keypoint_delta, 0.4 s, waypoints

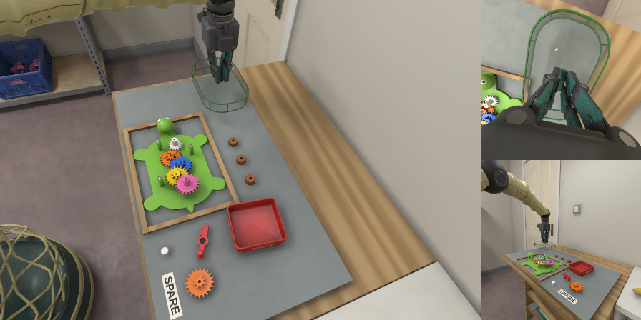R -27 484 646, 0 100 0, 93 1 37, 12. Camera 594, 5 81 58, 100 -6 0

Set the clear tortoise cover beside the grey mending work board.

R502540505513499506492499497
